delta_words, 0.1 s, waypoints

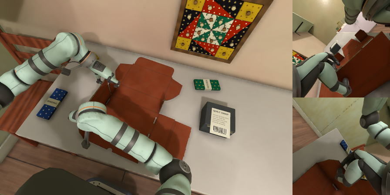R -205 601 261, 9 98 19, -93 1 38, 0, tips 15 32 90, 16 43 92, 5 38 53. L -115 538 393, 15 99 -5, -94 16 29, 28, tips 13 -11 91, 13 -68 91, 5 -37 62. Base. Camera 659, 5 84 54, 100 -6 0

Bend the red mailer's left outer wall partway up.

R right 2 down 4 tipaway 0 open 1t504520486i505481484m500500500 L right 42 down 12 near 16 tipright 1 close 1t499500499i500500500m500500500 B500500500
